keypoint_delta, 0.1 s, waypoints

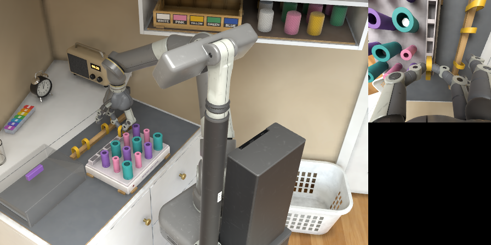R -244 1064 1314, -2 100 -1, -84 -1 54, 9, tips 0 -19 175, 30 94 176, 0 13 178, -30 94 176. Base. Camera 1986, 1 62 78, 100 -1 0

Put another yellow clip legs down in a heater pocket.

R500512500493500505507500495t500500500i500500500m500499500r500500500 B500500500
